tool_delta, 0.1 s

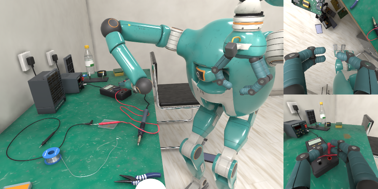R -103 362 987, -41 22 89, 91 -1 42, 6, tips 0 -16 145, 12 7 147, -12 7 147. L 226 205 449, -1 100 0, -67 -1 74, 24, tips 0 22 130, 12 -20 131, -12 -19 130. Camera 451, -2 41 91, 100 6 0

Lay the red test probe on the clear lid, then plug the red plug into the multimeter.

R490500499500500500494t500506498i500498499m500493497 L500500500500500500501t500500500i500500500m500500500
